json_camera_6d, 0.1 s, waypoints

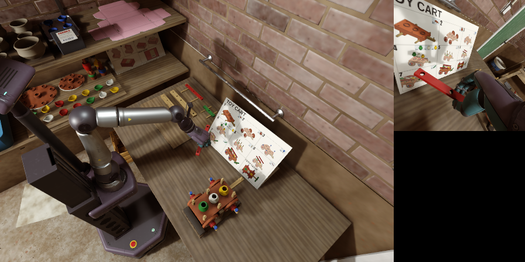R 27 62 1048, 2 57 82, 95 25 -20, 14, tips 15 30 124, 24 59 125, 6 59 125, -10 43 55, -22 42 51. Base. Camera 1865, -1 -59 -81
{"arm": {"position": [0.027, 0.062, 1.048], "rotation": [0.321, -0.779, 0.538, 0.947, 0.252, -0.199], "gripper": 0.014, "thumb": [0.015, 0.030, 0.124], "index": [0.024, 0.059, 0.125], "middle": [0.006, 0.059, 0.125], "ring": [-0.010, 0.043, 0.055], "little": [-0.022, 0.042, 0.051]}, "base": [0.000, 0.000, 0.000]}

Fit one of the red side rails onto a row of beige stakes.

{"arm": {"position": [0.045, 0.140, 0.967], "rotation": [0.430, -0.746, 0.509, 0.903, 0.339, -0.266], "gripper": 0.000, "thumb": [0.016, 0.041, 0.121], "index": [0.023, 0.053, 0.124], "middle": [0.006, 0.054, 0.123], "ring": [-0.010, 0.044, 0.055], "little": [-0.021, 0.041, 0.051]}, "base": [0.000, 0.000, 0.000]}
